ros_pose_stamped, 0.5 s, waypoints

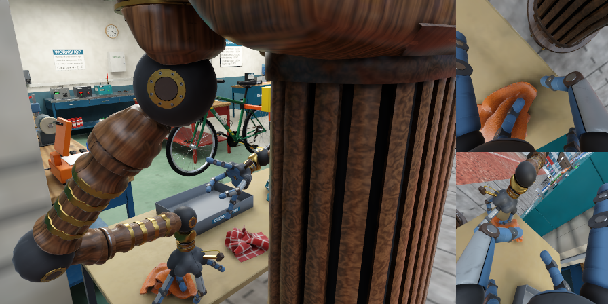R 551 -203 277, 0 95 -31, 100 0 0, 60, tips 0 -40 179, 146 0 158, 0 40 179, -143 0 160. L 413 40 27, 0 0 -100, -100 0 0, 56, tips 0 38 179, 146 0 157, 0 -38 179, -144 0 160. Base. Camera -329 498 789, 72 -63 -29, -66 -75 -3
right_pose: {position: {x: 0.5510, y: -0.2029, z: 0.2773}, orientation: {x: -0.572, y: -0.571, z: -0.418, w: 0.415}}
right_gripper: {position: 0.0604}
right_thumb: {thumb_x: 0.0000, thumb_y: -0.0399, thumb_z: 0.1788}
right_index: {index_x: 0.1461, index_y: 0.0000, index_z: 0.1576}
right_middle: {middle_x: 0.0000, middle_y: 0.0401, middle_z: 0.1789}
right_ring: {ring_x: -0.1434, ring_y: 0.0000, ring_z: 0.1600}
left_pose: {position: {x: 0.4130, y: 0.0396, z: 0.0271}, orientation: {x: 0.707, y: -0.708, z: -0.001, w: 0.000}}
left_gripper: {position: 0.0559}
left_thumb: {thumb_x: 0.0000, thumb_y: 0.0379, thumb_z: 0.1788}
left_index: {index_x: 0.1461, index_y: 0.0000, index_z: 0.1573}
left_middle: {middle_x: -0.0001, middle_y: -0.0376, middle_z: 0.1790}
left_ring: {ring_x: -0.1438, ring_y: 0.0000, ring_z: 0.1596}
base: {forward: 0.0000, left: 0.0000, turn_left: 0.000}

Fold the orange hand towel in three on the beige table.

right_pose: {position: {x: 0.5507, y: -0.2028, z: 0.2775}, orientation: {x: -0.572, y: -0.571, z: -0.418, w: 0.415}}
right_gripper: {position: 0.0612}
right_index: {index_x: 0.1461, index_y: 0.0000, index_z: 0.1577}
right_middle: {middle_x: 0.0000, middle_y: 0.0405, middle_z: 0.1790}
right_ring: {ring_x: -0.1461, ring_y: 0.0000, ring_z: 0.1574}
left_pose: {position: {x: 0.4130, y: 0.0396, z: 0.0231}, orientation: {x: 0.702, y: -0.713, z: 0.001, w: -0.002}}
left_gripper: {position: 0.0561}
left_index: {index_x: 0.1456, index_y: 0.0000, index_z: 0.1578}
left_middle: {middle_x: -0.0001, middle_y: -0.0383, middle_z: 0.1791}
left_ring: {ring_x: -0.1470, ring_y: 0.0000, ring_z: 0.1568}
base: {forward: -0.0003, left: 0.0000, turn_left: 0.000}
